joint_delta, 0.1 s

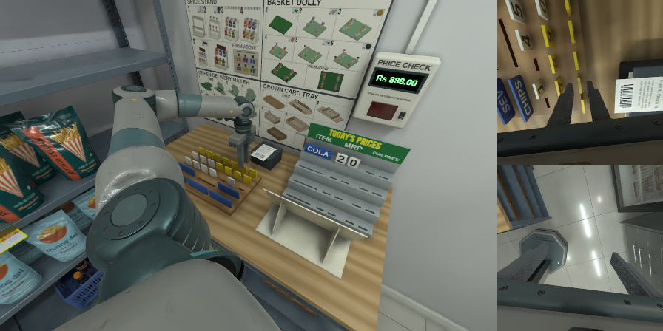R joints -15 130 20 118 -55 73 -145, 457 -390 351, 0 0 -100, 0 -100 0, 128. L joints 101 89 -114 97 -91 77 123, 442 650 80, 0 0 -100, 91 41 0, 27. Torso joints 766. Base. Head 57 41. Camera 99 73 640, 41 64 -65, 84 -54 0

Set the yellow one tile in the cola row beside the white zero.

R501500500501500500500500 L498501499499498498499500 B500500500
